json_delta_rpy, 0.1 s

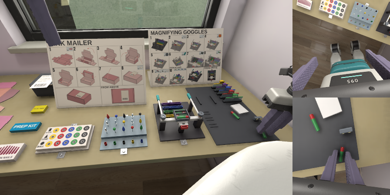R 138 -564 23, 0 0 -100, -74 -67 0, 20. L 304 27 386, 0 0 -100, 0 -100 0, 128. Base. Head -33 40. Camera 141 -47 415, 64 -42 -64, -55 -84 0

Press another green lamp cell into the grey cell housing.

{"right": {"position": {"x": -0.7, "y": 0.4, "z": -1.3}}}
